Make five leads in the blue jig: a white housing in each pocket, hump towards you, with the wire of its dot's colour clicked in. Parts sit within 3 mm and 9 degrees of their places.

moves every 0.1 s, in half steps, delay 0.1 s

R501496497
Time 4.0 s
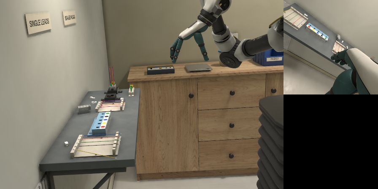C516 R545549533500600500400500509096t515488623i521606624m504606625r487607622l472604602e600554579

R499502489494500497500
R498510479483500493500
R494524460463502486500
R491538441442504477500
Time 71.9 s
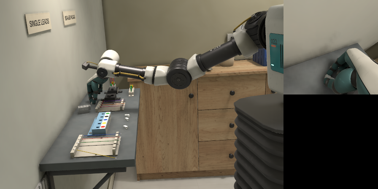C516 R442599587486598490441500581000t515537625i516557625m506544573r490540564l479539558e538564542

R504496499m500500497r500500497l501500497
R504492499m500500497r500500497
R504482491500496500500m500500497l500501498
R506470476502492500500t501505498m500500497r500501498
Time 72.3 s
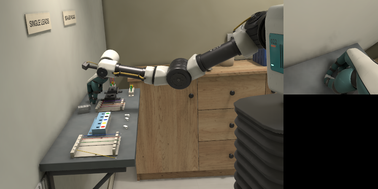C516 R442599587486599490441500581000t515537624i516558626m506544569r490540561l479540555e538564542

R514462449503484497500t501504499i500496499
R523460418507474496500
R535462392507466496500m500500501r500501500
R547470375507460494500
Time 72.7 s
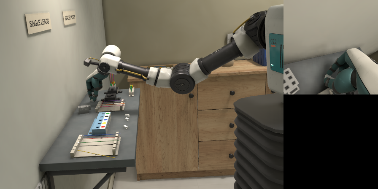C516 R445592573489599492429498570000t515537625i516558626m506544567r490541560l478540554e542572541

R560478370505458495500
R569486365503456497500
R579492369501456498500t501505498i501495498m500500499
R582496374498458500500t501507498i501493498
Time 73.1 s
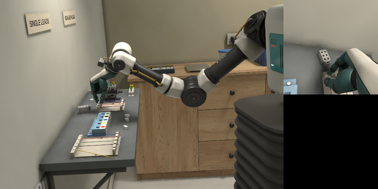C516 R458589548493600493412497547000t515537624i516557626m506544568r490542560l479540554e552584536

R585504378494458500500
R588512383490458500500i501494498m500500499r500500499
R583522395489462499500l500500499
R573532412489466499500
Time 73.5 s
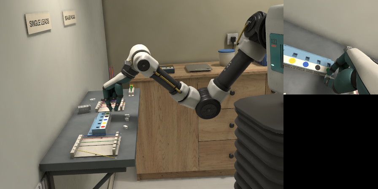C516 R475592526495599487403498522000t515537624i516557625m506544567r490541559l478540554e563595530

R554534435491476498500
R534530463493486498500
R516520482t501505499i501495499
R506512492l501500501
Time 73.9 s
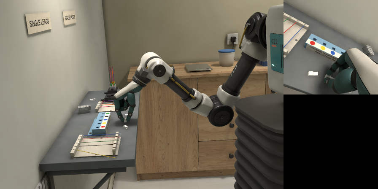C516 R483598517498598483401500511000t515537625i516557626m506544567r490541559l478540553e571599527

R503504495500498500500m500500501r499500501
R501500498
Rr500500501
hold
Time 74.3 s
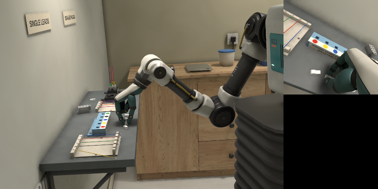C516 R483599516498598483400500510000t515537625i516557626m506544568r490541560l479540554e572599527

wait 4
R500498500
hold
hold
hold
Rt500502499i500497499
Rt500501500i500500501
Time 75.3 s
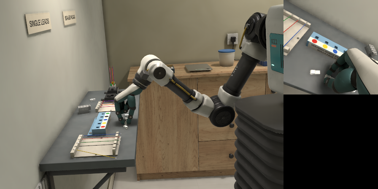C516 R483599517498598483400500510000t515537625i516557626m506544568r490541560l479540554e572599527

Rt500498500i500502500
Rt500496500i500504499
Rt500494500i499505499m500500502r500500501l500500501
Rt500496500i499504500r500500502l500499502
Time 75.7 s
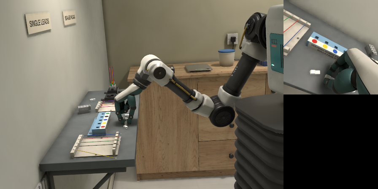C516 R483599517498598483400500510003t515534625i516560626m506544568r490541560l479540554e572599527

Ri499501500m500500502l500499504
Rm500500502r500500502
Rm500500502r500500502
Rm500500502l500500501
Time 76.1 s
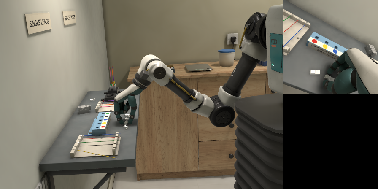C516 R483599517498598483400500510007t515531625i515562626m507544571r490541563l478539559e572599527

Rm500500502r500500502
hold
Rm500500502r500499501l501500501
R503494497r500499501
R507486496m500499501
R512476497
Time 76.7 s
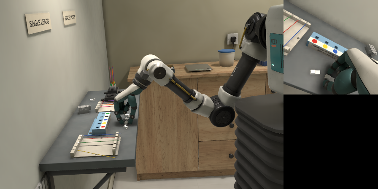C516 R483598516498598483400500510007t515531625i515562626m507544574r490540566l479539560e572599527

R524476498
R533482498
R526490498
hold
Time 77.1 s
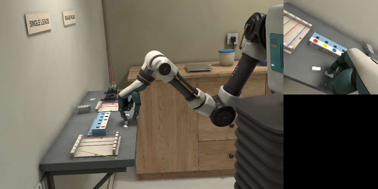C516 R488595516498598483401500510007t515531625i515562626m507543574r490540566l479539560e573600529

hold
hold
hold
hold
Rt500496500i500506501
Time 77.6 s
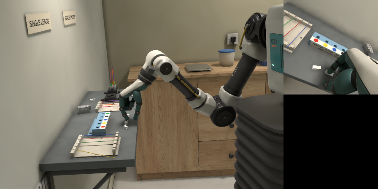C516 R488595516498598483400500510007t515531625i515562626m507543574r490540566l479539560e573600529

Rt500483502i499521502
Rt500468501i499534500
Rt500464498i500534497
Rt500474496i501522496
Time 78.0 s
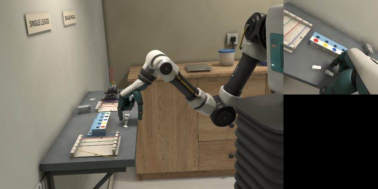C516 R488595516498598483400500510053t515501626i514596626m507543574r490540566l479539560e573600529

hold
hold
hold
R502496500500498502500t500508501i500493501
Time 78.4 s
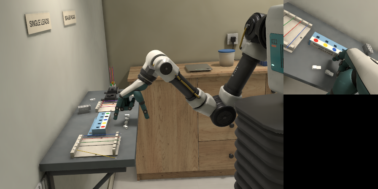C516 R488595516498598483400500510071t515488623i515605624m507543574r490540566l479539560e573600529

R500494502500496502500t500516501i500482498
R501492504502492501500t500515498i500484496
R501490506502488501500t500512493i500485486
R502492508502484501500t501512484i501488485
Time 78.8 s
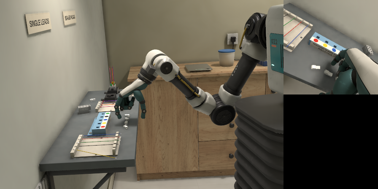C516 R488595517498599484400499505042t515506621i515584618m507543574r490540566l479539560e573599532

R500496510502484501500t501510485i501489489
R500498510502482501500t501511490i502490496
R500496510502484500500t501511496i502488499
R502496510502484500500t501511499i501489500
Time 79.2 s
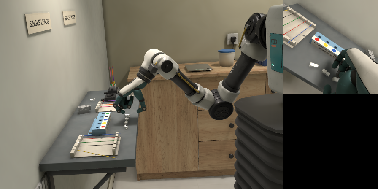C516 R487595520500599485400499493020t517521607i517569608m507543574r490540566l479539560e574596541

R500496508500484500500t501509499i500495500
R500496508500484500500t500506500i500497500
R500496510500486500500t500504500i500499500
R501498512500486500500t499496499i500497499m500500499l500500499
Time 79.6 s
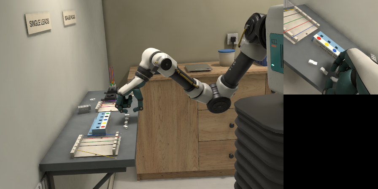C516 R487594522502599486402499483008t517530607i518563608m507543574r490540566l479539560e574592550

R501498512498486500500t500499500i500499500m499500500l499500500
R501498512498488499500i500499500l500500499
R501498512498490499500t500503499i500498499m500500498r500500498l500500498
R499498511496490499500t500500499i500499500m500501500r499500500l501500500
